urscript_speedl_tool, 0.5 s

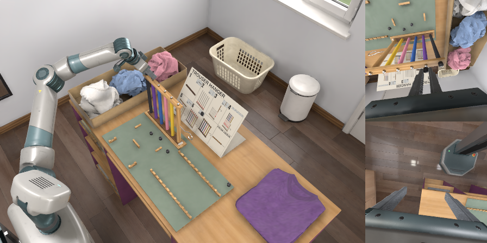R 119 1129 154, 0 100 0, -62 0 79, 128. L -149 1077 1160, 39 87 30, -62 0 79, 17. Base. Camera 1442, 0 78 63, 100 0 0

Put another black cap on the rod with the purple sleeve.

speedl(in_tool([0.000, 0.000, 0.000, 0.00, 0.00, 0.00]), a=5) # right
rq_move(0) # right
speedl(in_tool([0.010, 0.005, 0.012, 0.00, 0.00, 0.00]), a=5) # left
rq_move(255) # left
set_base([0.000, 0.000, 0.000])
